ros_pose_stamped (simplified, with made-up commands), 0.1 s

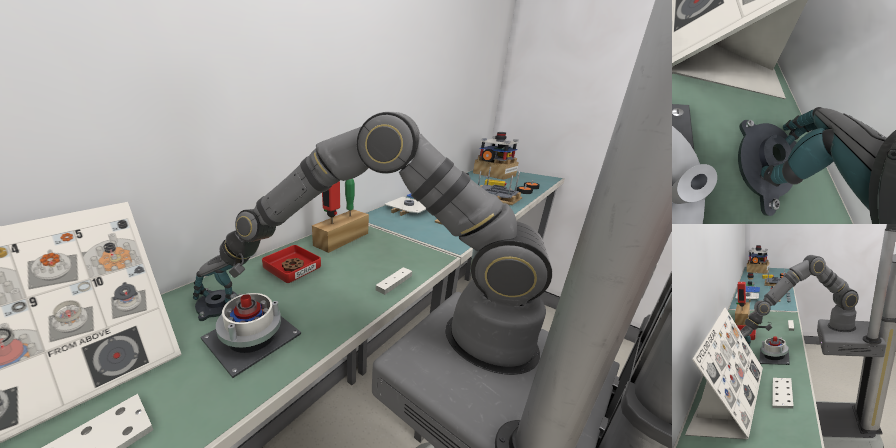R 555 285 21, 4 3 -100, 81 59 5, 54, tips 13 11 105, 18 87 105, 4 67 106. Base. Camera -71 489 453, 67 -63 -39, -68 -73 -1
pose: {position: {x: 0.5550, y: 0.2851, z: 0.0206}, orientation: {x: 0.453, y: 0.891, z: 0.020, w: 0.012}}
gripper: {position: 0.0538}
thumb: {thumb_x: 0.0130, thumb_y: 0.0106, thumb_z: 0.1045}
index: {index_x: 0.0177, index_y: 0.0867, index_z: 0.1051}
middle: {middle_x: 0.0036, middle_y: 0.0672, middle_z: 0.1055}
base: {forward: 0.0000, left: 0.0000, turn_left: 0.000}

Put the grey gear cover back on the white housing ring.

pose: {position: {x: 0.5551, y: 0.2852, z: 0.0203}, orientation: {x: 0.453, y: 0.891, z: 0.020, w: 0.012}}
gripper: {position: 0.0325}
thumb: {thumb_x: 0.0135, thumb_y: 0.0271, thumb_z: 0.1015}
index: {index_x: 0.0177, index_y: 0.0755, index_z: 0.1076}
middle: {middle_x: 0.0036, middle_y: 0.0616, middle_z: 0.1040}
base: {forward: 0.0001, left: 0.0001, turn_left: 0.000}
